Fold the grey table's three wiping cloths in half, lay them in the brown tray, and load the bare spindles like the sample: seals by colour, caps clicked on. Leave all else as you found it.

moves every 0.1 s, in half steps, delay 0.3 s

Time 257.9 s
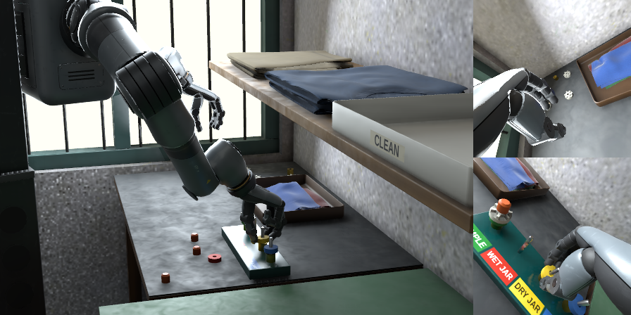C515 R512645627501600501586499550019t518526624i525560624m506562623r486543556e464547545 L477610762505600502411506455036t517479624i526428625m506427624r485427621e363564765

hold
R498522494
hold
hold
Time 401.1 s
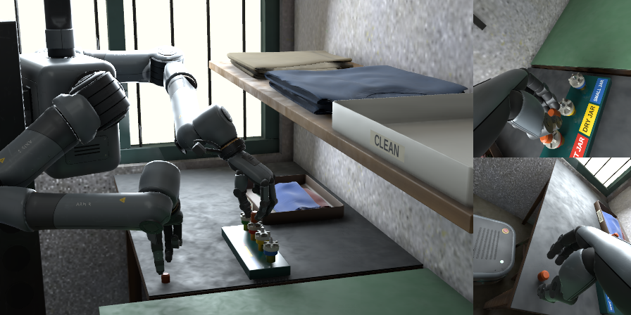C515 R459646597500600500500500600046t516516624i526578624m506578624r487540566e378603575 L508632631499600500408500539008t516466623i525441624m506442624r487458556e452562723

L511502487e503498482
L509504491498500500500e501498490
L504506496
L502506498
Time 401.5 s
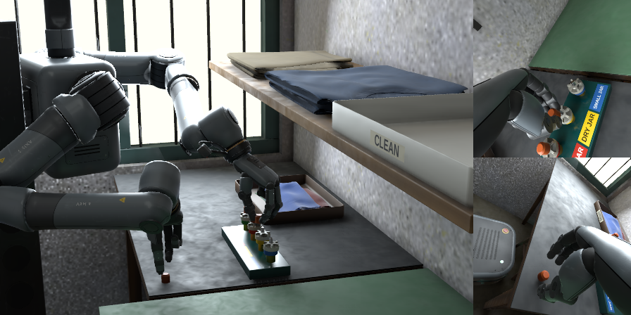C515 R459646597500600500500500600046t516516624i526578624m506578624r487540566e378603575 L511632627498600499408498539008t516466623i525441624m506442624r487458556e453563718

hold
hold
hold
hold
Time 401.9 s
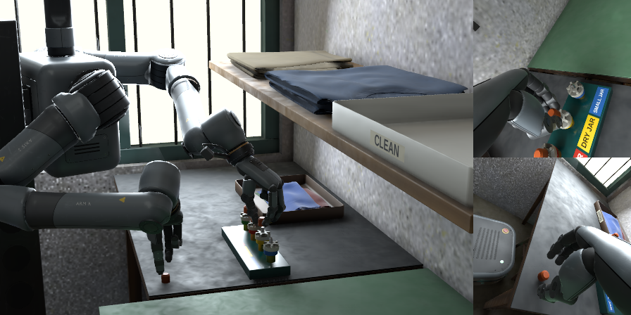C515 R459646597500600500500500600046t516516624i526578624m506578624r487540566e378603576 L512633626498600498408499539008t516466623i525441624m506442624r487458556e453564718

L498502500
hold
L498504500
L498506500502500502500
L500506500
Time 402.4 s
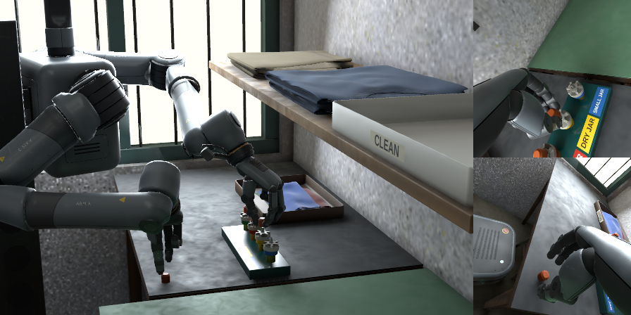C515 R459646597500600500500500600046t516516624i526578624m506578624r487540566e378603576 L512634626498600498408499539008t516466623i525441624m506442624r487458556e453564718

L500506500
L500506502
L498508502
L498508500
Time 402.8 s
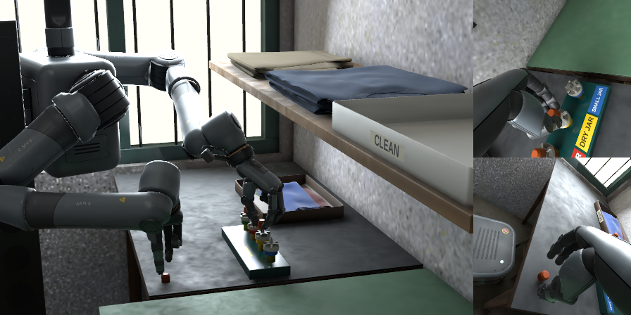C515 R459646597500600500500500600046t516516624i526578624m506578624r487540566e378603576 L512635626497600499408498539008t516466623i525441624m506442624r487458556e453564717

L498508500
L498508500
L498506500t503481494i499511496r500499500
L498506500
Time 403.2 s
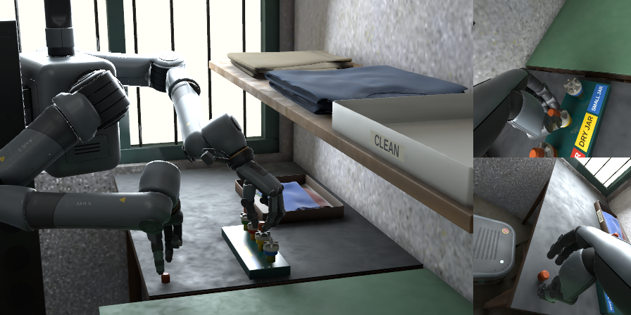C515 R459646597500600500500500600046t516516624i526578624m506578624r487540566e378603576 L512636626497600499408498539008t516466623i525441624m506441624r487458556e453565717

L498508500
L500498500
hold
L500500500
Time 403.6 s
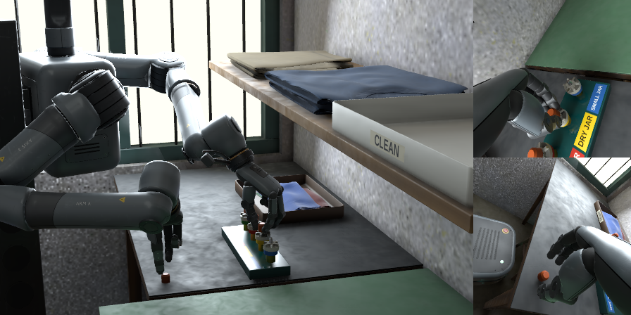C515 R459646597500600500500500600046t516516624i526578624m506578624r487540566e378603576 L512637626497600499408498539008t516466623i525441624m506442624r486457556e453565717

hold
hold
hold
L498504500t504471487i499517493m500514493
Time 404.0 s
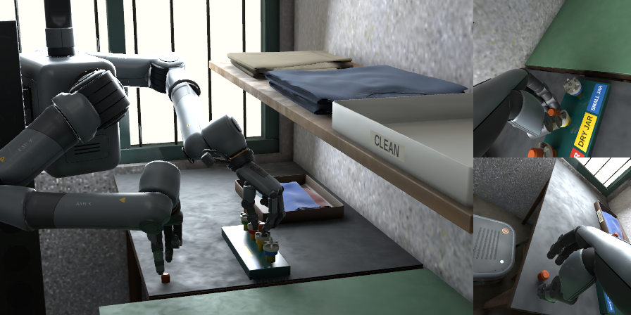C515 R459646597500600500500500600046t516516624i526578624m506578624r487540566e378603576 L512637626497600499408498539008t517466623i525441624m506441624r486457556e453565717

L498508500t505464482i498520491m500518491
L500514500t505464481i498521490m500518490
L500516500m500519490
L498518500t506464481m500518491
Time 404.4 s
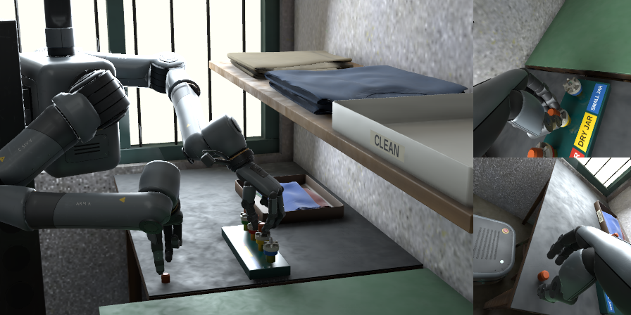C515 R459646597500600500500500600046t516516624i526578624m506578624r487540566e378603576 L512637626497600499408498539007t516465623i525441624m506442624r486457556e453566717

L498520500
L498522502
Lt506463481i498519492
L498524500
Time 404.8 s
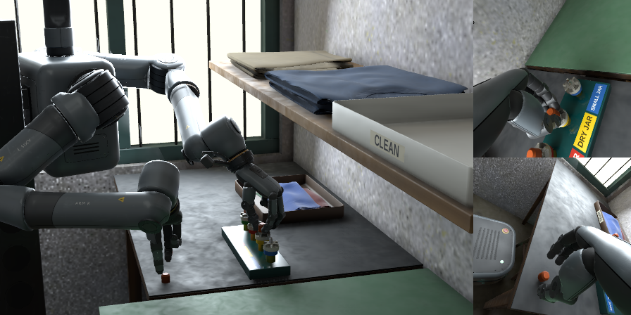C515 R459646597501600500500500600046t516516624i526578624m506578624r487540566e378603576 L512637626498600499408499539006t516464623i524442624m506442624r486457556e453566717

hold
hold
hold
L498526502
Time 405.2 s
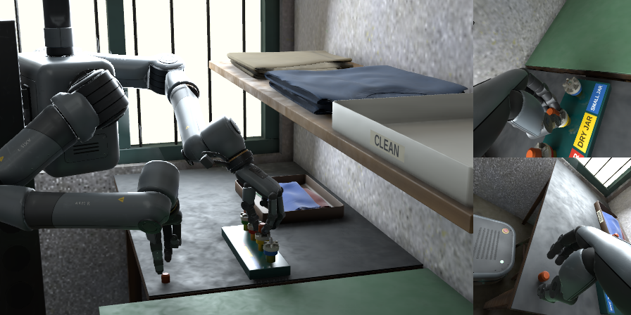C515 R459646597501600500500500600046t516516624i526578624m506578624r487540566e378603576 L512637626498600499408499539006t516464623i524442624m506442624r486457556e453567717

L500530502
hold
L498532502
hold
L498534502
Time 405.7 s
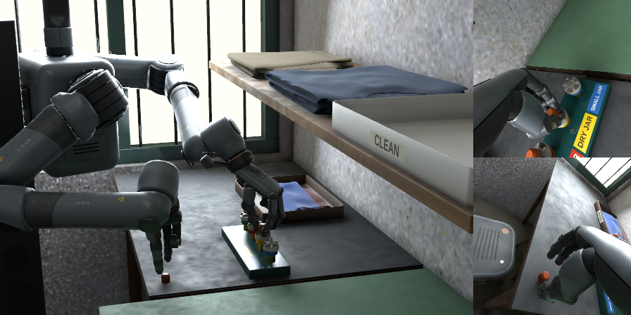C515 R459646597501600500500500600046t516516624i526578624m506578624r487540566e378603576 L512638626499600498408500539006t516465623i524443624m506442624r486457556e453567717

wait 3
L498534502502500504500
hold
hold
L502514500502500502500
L500520500502500504500
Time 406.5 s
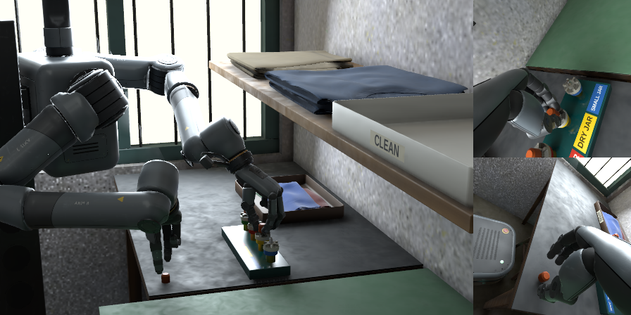C515 R459646597501600500500500600046t516516624i526578624m506578624r487540566e378603576 L512638626499600498408500539006t515465623i524443624m506442624r486457556e453567717

L500518500
L498514502
L498510500
L498504500
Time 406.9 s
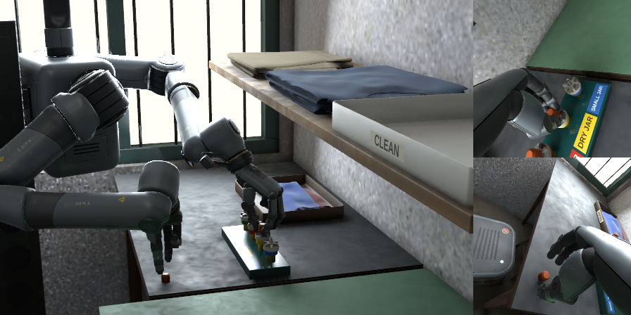C515 R459646597500600500500500600046t516516624i526578624m506578624r487540566e378603576 L512637626499600498408500539006t515465623i524443624m506443624r486457556e453567717

L498504500502500502500
hold
hold
L498500500
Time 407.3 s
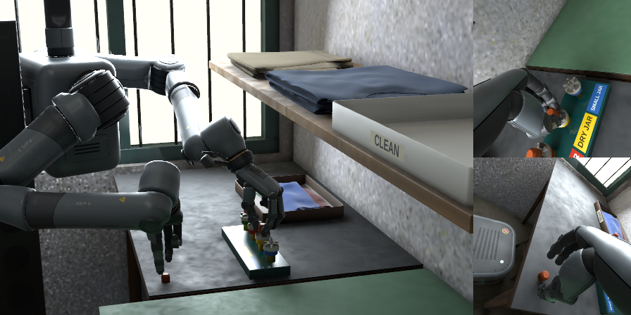C515 R459646597500600500500500600046t516516624i526578624m506578624r487540566e378603576 L512637626498600499408499539006t516465623i524443624m506442624r486457556e453567717

L498496500
Lm500519489
hold
hold
L498498500
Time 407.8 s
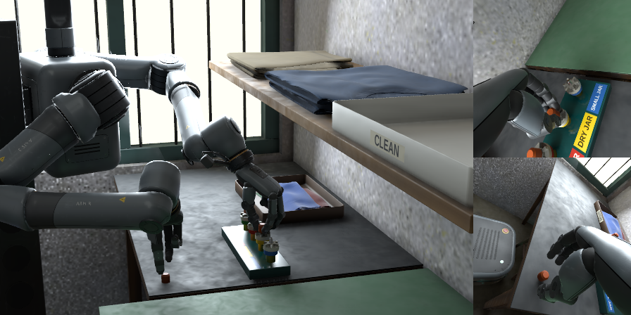C515 R460646597500600500500500600046t516516624i526578624m506578624r487540566e378603576 L512637626498600499408498539006t516465623i524442624m506442624r486457556e453567717

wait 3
Lt506465483m500518491
Lt502482494i499509497m500509496
Lt499500500i500499500m500501500
Lt500501500m500499500
Lt500501500i500499500m500499500
Lt500501499i500499499m500498499
Lt500502499i500498499m500497499
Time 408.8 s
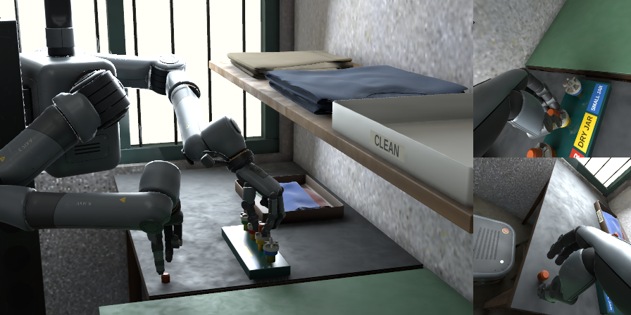C515 R459646597500600500500500600046t516516624i526578624m506578624r487540566e378603576 L512637626498600499408499539009t516467624i525441625m506441625r486457556e453567717

Lt500509500i501491500m500491500r500502504
L500500500t501513500i502483500m500484500r500501505
Li501486500r500501505
Lt501507500i501494500m500493500r500501506
Lm500500501r500501505
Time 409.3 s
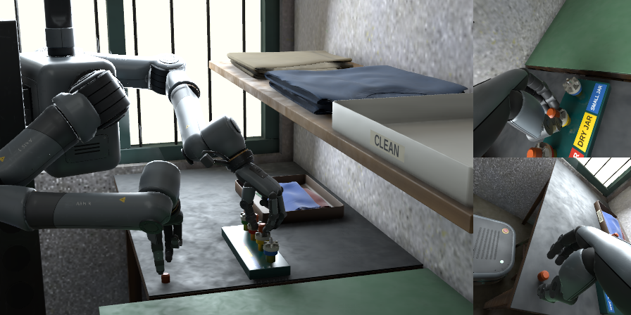C515 R459646597500600500500500600046t516516624i526578624m506578624r487540566e378603576 L511637626498600499408498539022t516472623i525434624m506434624r487458558e453567717

Lm500502500r500501504
hold
hold
hold
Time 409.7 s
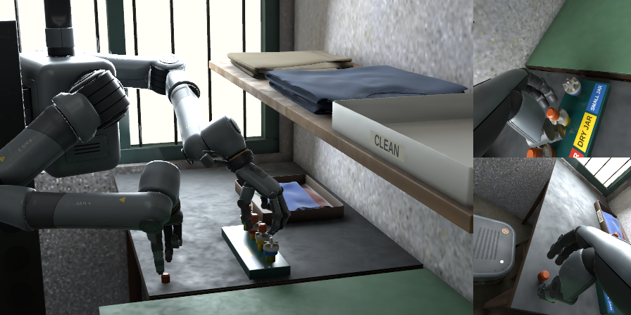C515 R459646597500600500500500600046t516516624i526578624m506578624r487540566e378603576 L512637626498600499408498539040t517481623i526425624m506424625r487459565e453567717

R502502500 L500488500
R504502500 L500474502
R504504502 L498464506
R504504502 L491462513500498500500
R504504502 L477470532500496500500
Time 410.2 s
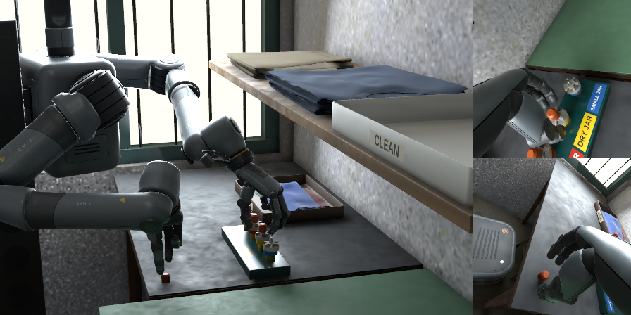C515 R460646597500600500500500600046t516516624i526578624m506578624r487540566e378603575 L512636626498600499408498539040t517482623i526425624m506426624r487460566e453566717

R504506500 L464482547500494498500
R504506502 L457490559502494498500e481484561
R502504502 L455492561502494500500e479484563
R500504500 L457492561500494500500e475486562
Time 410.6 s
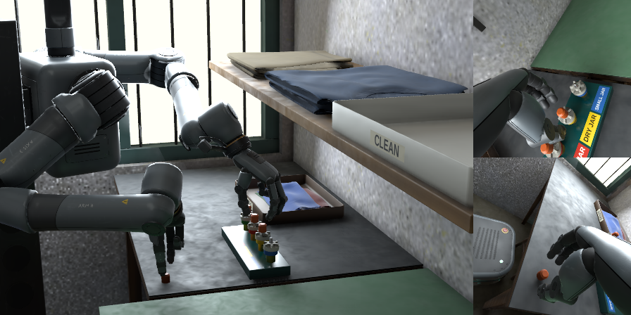C515 R460647597500600500500500600046t516516624i526578624m506578624r487540566e379604575 L509629629498600499407499538040t517482623i526425624m506426624r487460566e452562722

R500506500e504500500 L457494561500494500500
R502506500 L459496565502492500500
R502504500 L465498567502490500500e466492556
L475494568502488500500
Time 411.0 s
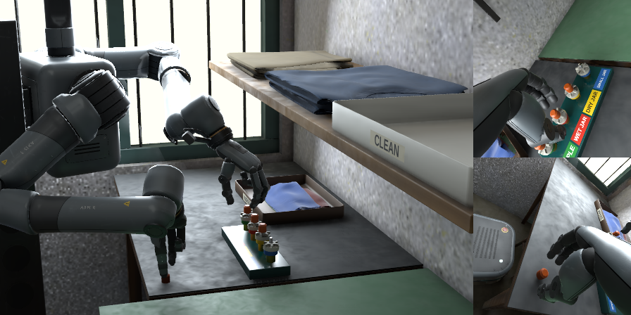C515 R461648598500600500500500600046t516516624i526578624m506578624r487540566e379604575 L500627642500600499406500533040t517482623i526425624m506426624r487460566e447560736

R500502500 L476498570502488502500
R500502500 L478498573500488502500
R500504500 L480498575500488500500
L480498575500488500500e448486548
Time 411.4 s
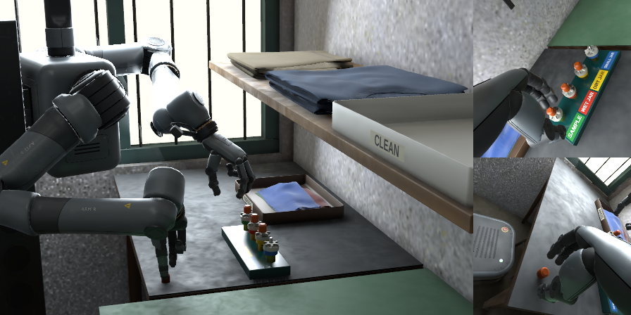C515 R461649598500600500500500600046t516516624i526578624m506578624r487540566e380605575 L492626658500600500403500525040t517482623i526425624m506426624r487460566e437558751

R500502500 L480498573502488500500
R500502500 L480498573502486500500
L480500573500486502500
R500502500 L480498573500488502500
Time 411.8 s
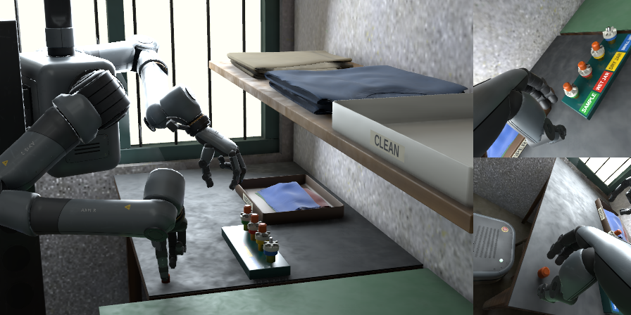C515 R461650598500600500500500600046t516516624i526578624m506578624r487540566e380605575 L488625675500600499401501517040t517482623i526425624m506426624r487460566e426556762

R498504500 L480498573500488500500
L480498573500488500500e434484529
R500502500 L480498571502488500500
L484498557502490500500
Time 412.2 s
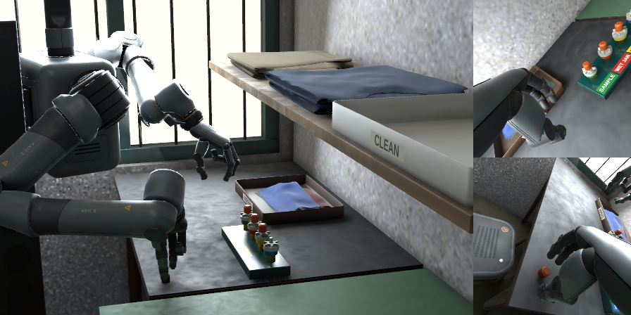C515 R461650598500600500500500600046t516516624i526578624m506578624r487540566e379605575 L484625690500600500400500507040t517482623i526425624m506426624r487460566e412556771

R500502500 L489500541500492502500e470458504
R500502500 L491500537500492502500e489406483
L494498532500494500500e496394474
L494496526500496500500e496418474
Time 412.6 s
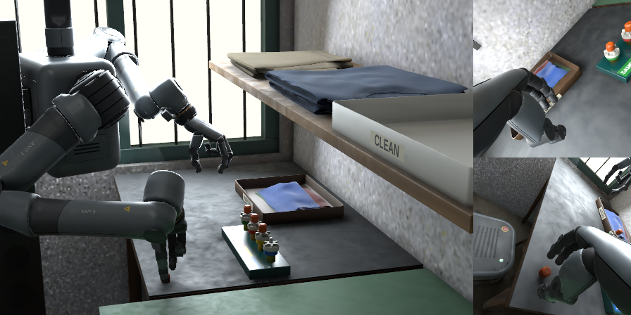C515 R461651598500600500500500600046t516516624i526578624m506578624r487540566e379605575 L480625703501600500400501499040t517482623i526425624m506426624r487460566e402553774

R500500500 L497498516e497458486
L499500508500498500500e500486494
Le502498498
L500500500
